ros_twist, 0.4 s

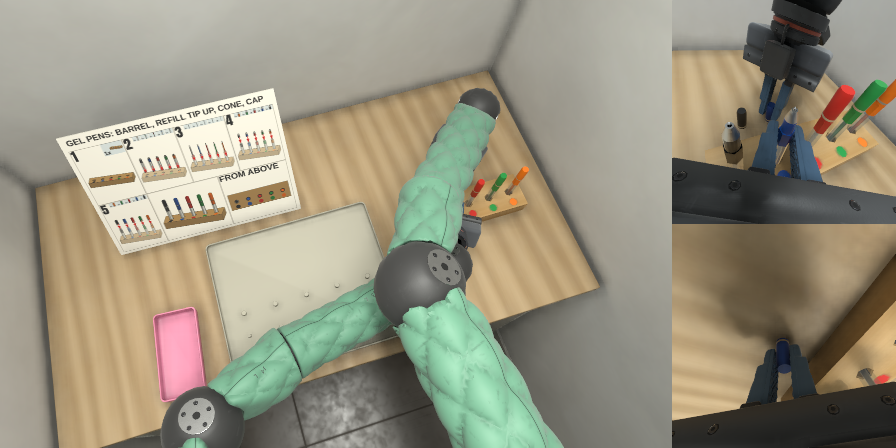R 914 -507 28, -13 20 -97, -85 -53 0, 15. L 832 -470 91, 70 -54 -46, -61 -79 1, 15. Base. Camera 521 -60 1068, 34 -15 -93, -40 -92 0

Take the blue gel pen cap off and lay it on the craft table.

right_twist: {linear: {x: 0.001, y: 0.000, z: 0.001}, angular: {x: 0.00, y: 0.00, z: 0.00}}
right_gripper: {position: 0.030}
left_twist: {linear: {x: -0.002, y: 0.000, z: 0.000}, angular: {x: 0.00, y: 0.01, z: 0.00}}
left_gripper: {position: 0.029}
cmd_vel: {linear: {x: 0.000, y: 0.000}, angular: {z: 0.000}}
